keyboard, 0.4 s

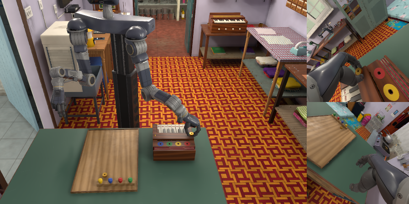R -545 892 1207, 0 100 0, 13 0 -99, 64, tips 15 7 125, 24 86 125, 6 86 125, -10 40 66, -22 39 59. L 217 953 1070, -1 100 1, -100 -1 -1, 19, tips 17 -30 124, 24 -64 125, 6 -64 125, -10 -40 58, -21 -40 53. Base. Camera 1890, 0 56 83, 100 0 0

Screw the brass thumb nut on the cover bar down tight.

L> w1 k1 e44 x15 thumb 0 1 1 little 0 -1 -1
